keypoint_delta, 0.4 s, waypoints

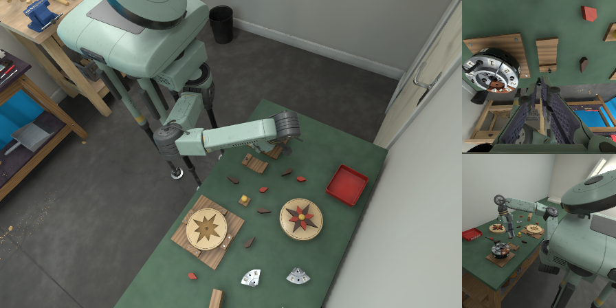R 9 869 504, -34 90 28, -63 1 -78, 8. Base. Camera 996, -9 87 48, 99 11 0

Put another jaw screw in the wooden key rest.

R492557474499500499499500499 B500500500
